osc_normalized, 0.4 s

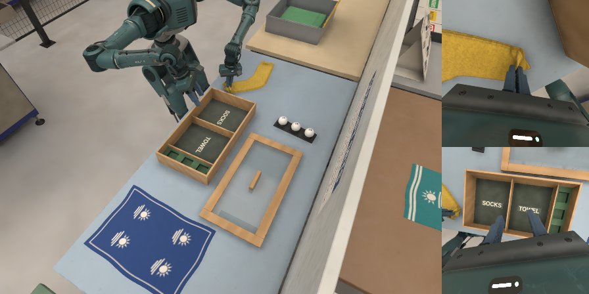R 436 -422 250, 39 15 -91, 35 -94 0, 50. L 385 -60 30, -5 -5 -100, -75 -66 7, 4. Base. Camera 921 -1100 1009, -30 53 -80, 88 48 -2

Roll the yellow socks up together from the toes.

[0.000, 0.000, 0.000, 0.000, 0.000, 0.000, 0.10, 0.135, 0.113, 0.133, -0.295, 0.328, 0.006, 1.00, 0.000, 0.000, 0.000]
